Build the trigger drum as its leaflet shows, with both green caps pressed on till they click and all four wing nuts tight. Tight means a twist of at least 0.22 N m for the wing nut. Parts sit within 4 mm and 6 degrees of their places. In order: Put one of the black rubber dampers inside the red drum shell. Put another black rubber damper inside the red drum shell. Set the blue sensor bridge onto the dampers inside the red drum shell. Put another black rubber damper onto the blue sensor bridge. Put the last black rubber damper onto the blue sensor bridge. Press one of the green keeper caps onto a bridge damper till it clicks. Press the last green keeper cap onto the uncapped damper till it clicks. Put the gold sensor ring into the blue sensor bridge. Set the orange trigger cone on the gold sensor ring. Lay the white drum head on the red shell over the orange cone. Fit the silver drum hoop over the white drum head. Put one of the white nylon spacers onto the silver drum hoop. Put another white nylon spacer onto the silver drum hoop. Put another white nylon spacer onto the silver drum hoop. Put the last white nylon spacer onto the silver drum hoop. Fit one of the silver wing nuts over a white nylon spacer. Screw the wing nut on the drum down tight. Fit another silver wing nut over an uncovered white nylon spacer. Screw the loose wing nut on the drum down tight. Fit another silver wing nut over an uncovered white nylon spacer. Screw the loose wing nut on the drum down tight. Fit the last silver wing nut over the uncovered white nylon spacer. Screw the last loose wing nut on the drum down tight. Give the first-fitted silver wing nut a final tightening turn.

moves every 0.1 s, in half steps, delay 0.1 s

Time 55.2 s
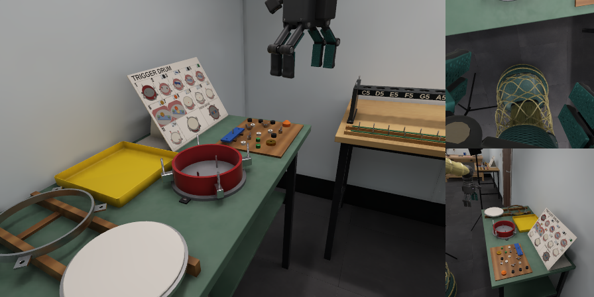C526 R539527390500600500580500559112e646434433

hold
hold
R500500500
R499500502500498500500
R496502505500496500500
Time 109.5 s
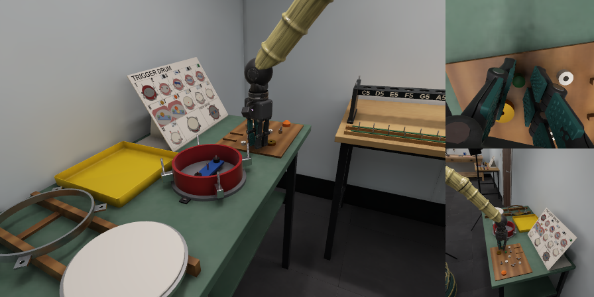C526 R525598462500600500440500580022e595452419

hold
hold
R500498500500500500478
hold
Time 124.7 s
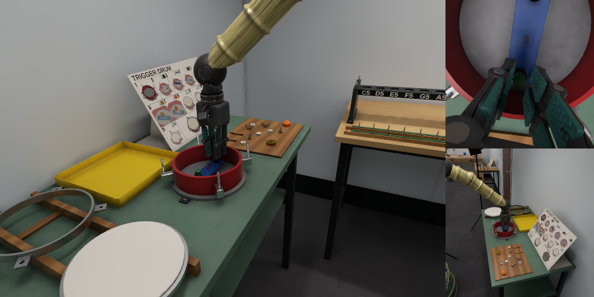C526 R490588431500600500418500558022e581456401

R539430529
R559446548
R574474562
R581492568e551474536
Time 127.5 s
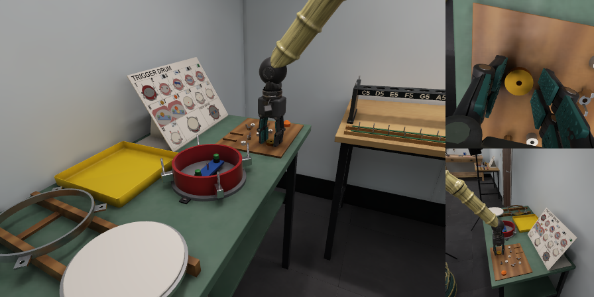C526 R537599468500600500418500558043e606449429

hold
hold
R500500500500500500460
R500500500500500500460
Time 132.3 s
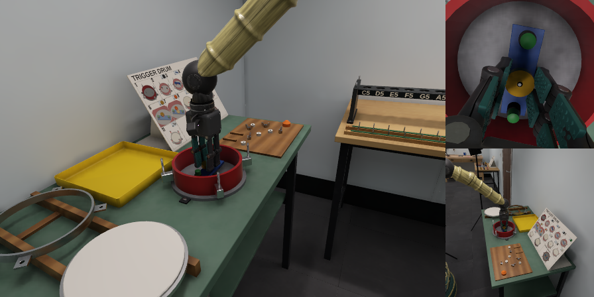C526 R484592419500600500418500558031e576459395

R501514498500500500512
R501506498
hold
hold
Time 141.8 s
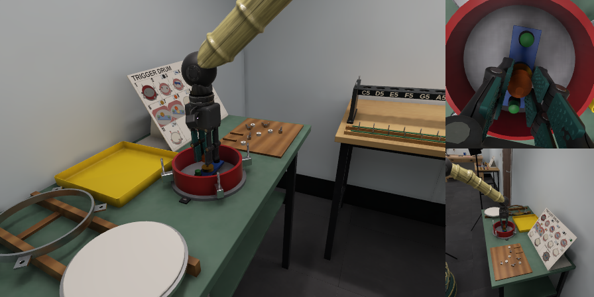C526 R484586419500600500418500558026e578456394

R500500500
hold
hold
R498504499
R498510499
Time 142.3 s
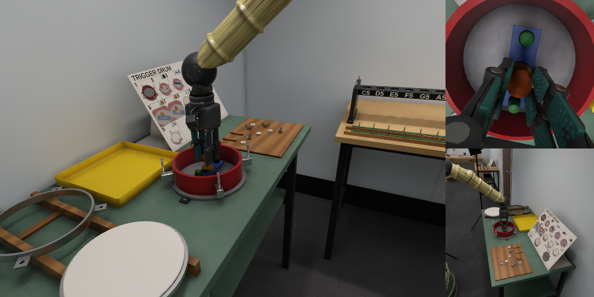C526 R484587419500600500418500558026e578456394

R500516500
R500518500
R501516498
R500514500
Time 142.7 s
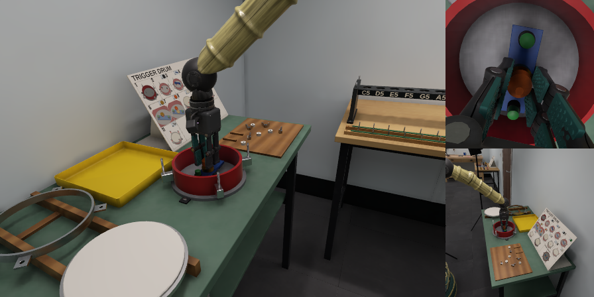C526 R484590419500600500418500558026e577458395

R500508500
hold
hold
R501500498500500500513
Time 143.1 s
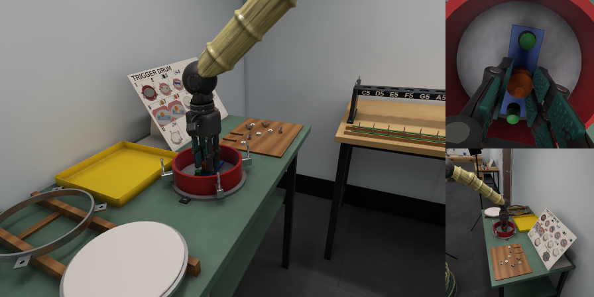C526 R484592419500600500418500558028e576459395

hold
hold
hold
hold
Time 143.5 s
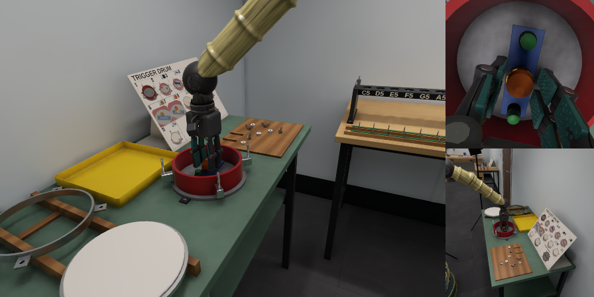C526 R484592419500600500418500558040e576459395

hold
R500482500
R498460499502500501500
R500430497506500511500
R501418493511498518500
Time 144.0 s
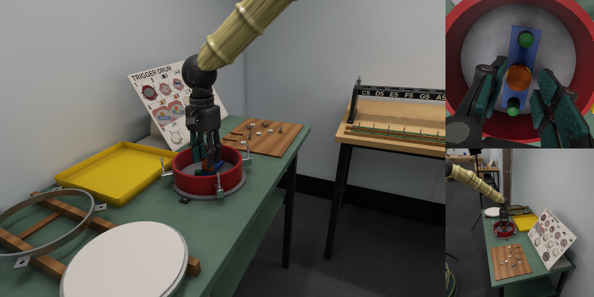C526 R484586419498600501418498558041e577457394

R501442493508498512500e537460488
Re522488527
R497504503e513504552
Re514506557
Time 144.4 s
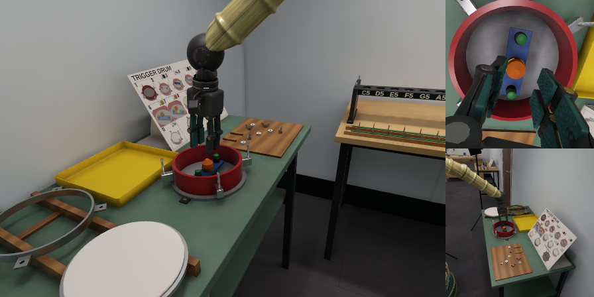C526 R484577418491599506418489557040e585449393

Re515508556
Re515510556
R500502500e514512557
R502500501500500500500e514514557
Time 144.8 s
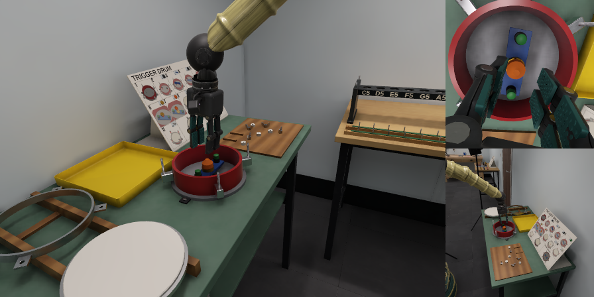C526 R484576418491599506418490557040e588450405

Re515516556
Re512520556
Re511524557
Re511526557
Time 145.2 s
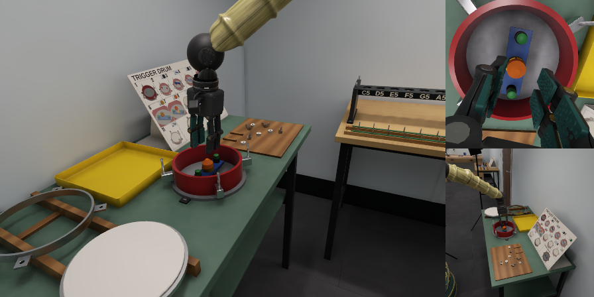C526 R484576418491599506418489557040e591454417

Re512528556
Re511532555
R498500499e511534555
Re509536556
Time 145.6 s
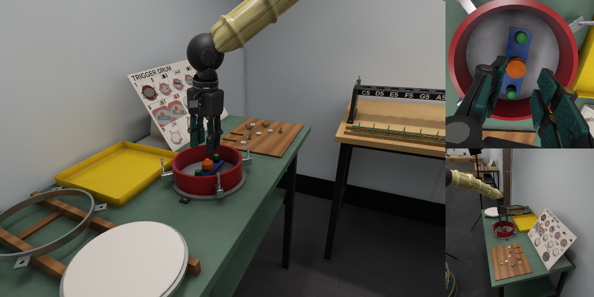C526 R484576418491599506418489557040e594460429

Re509538553
Re509542553
Re511546552
R500500500e508548549
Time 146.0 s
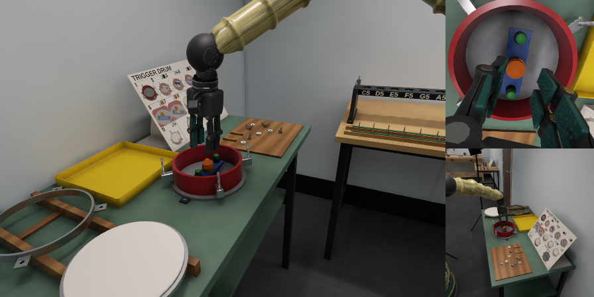C526 R484576418491599506418489557041e595468441

Re507548546
Re506550545
R501500498e504554544
Re504556541
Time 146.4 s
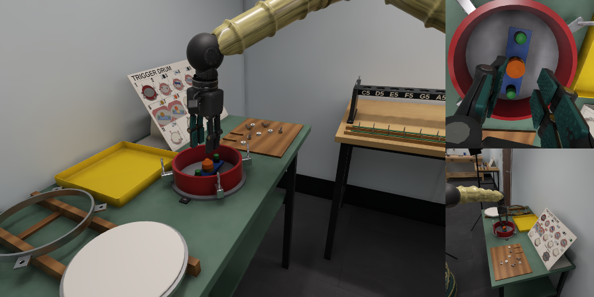C526 R484576418491599506418489557040e597479451

Re504556538
Re501558535
R498500499e501560533
Re501562530
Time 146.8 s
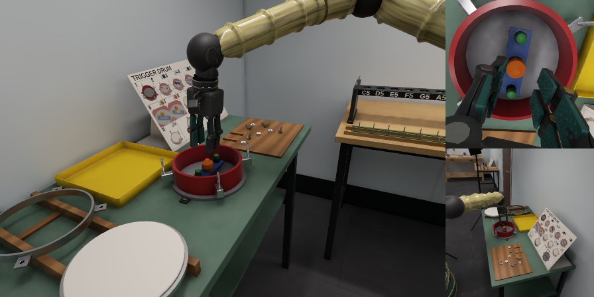C526 R484576418491599506418490557040e598491459

Re500562527
Re500560524
Re497562521
Re497562519
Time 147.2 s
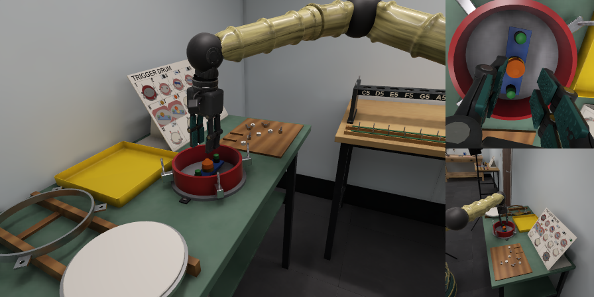C526 R484576418491599505419490557040e597504465

R500500500e497564516
R501488480505500507482e499530507
R505470446513498519500e500480494
R507464413518498529500e498460487
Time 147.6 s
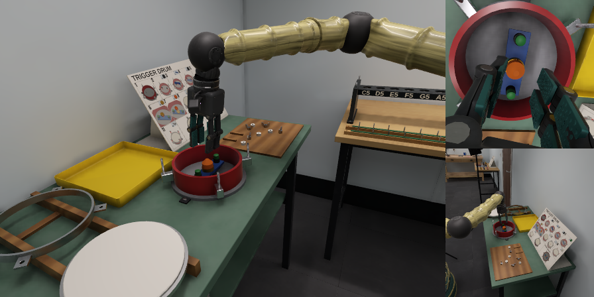C526 R484575416487599508419485557036e597516468

R510484397519498530500e487468481
R507502397518498529500e477474475
R507508400518498529500e469476468
R510504397518498529500e463476460
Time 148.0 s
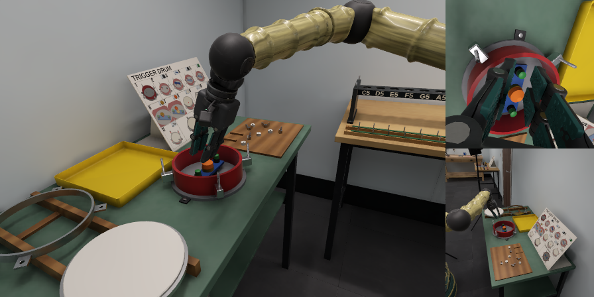C526 R485572394466592521424460552023e594508464

R510506394516496530500e456478451
R509506396516496530500e448484444
R507506397518498529500e440484432
R507506397519498530500e437484424
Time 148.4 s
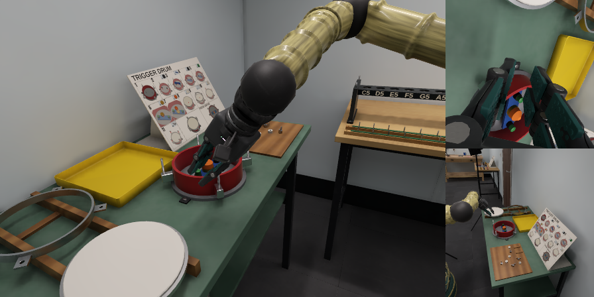C526 R487573372446578532435437543022e584504453

R507508397519498530500e433488412
R508512403518498529500e436492412
R504516413516498527500e440498411
R502518425516498527500e446502413
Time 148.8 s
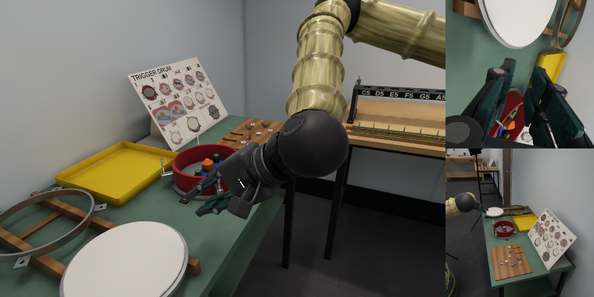C526 R488575350430559540450420532023e570501435

R501518435518498529500e451496410
R500520439519498530500e457470388
R499524441518498531500e464448362
R499526441519498530500e468446345
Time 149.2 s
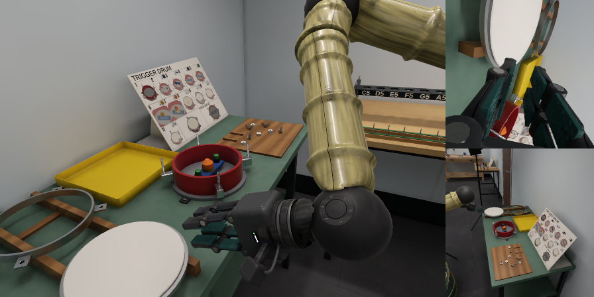C526 R488579336419537546469407520022e559498414

R499526443519498530500e472464343
R499528446519498530500e472500362
R499530446519498530500e471532382
R498532456514500523500e474544411
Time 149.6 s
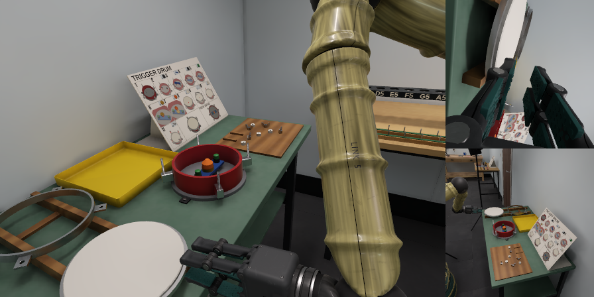C526 R487585324412510547491401505023e553492382

R500536473508500512500e481544449
R499532489e488532477
R500522497
R500510500500500500500
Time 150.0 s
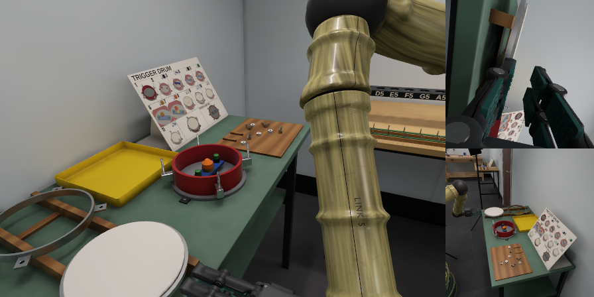C526 R487592318412500547500400500023e548500369

hold
hold
hold
R493512502500500500490
R483522507
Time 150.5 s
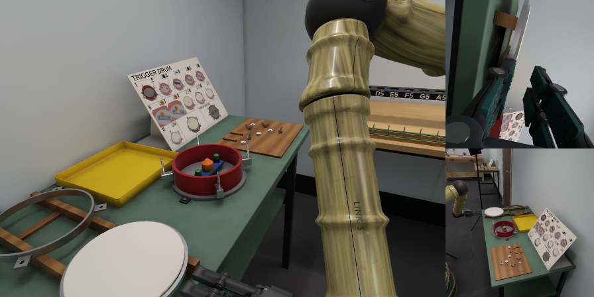C526 R487593318412500547500400500023e548501369

R477522512
R473516513
R475510513
R480504511e499504510
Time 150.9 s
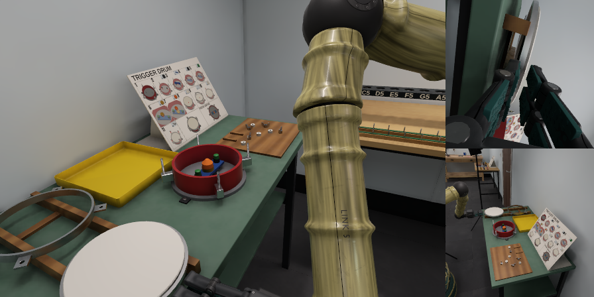C526 R482597321412500548500400500013e547504368

R482498508e499504510
R486498507
hold
hold
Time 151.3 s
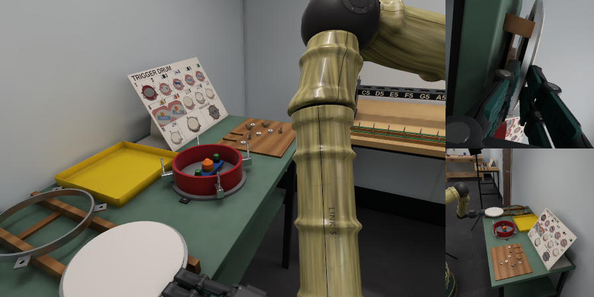C526 R478598323412500548500400500013e547505370

R500500500500500500488
hold
hold
hold
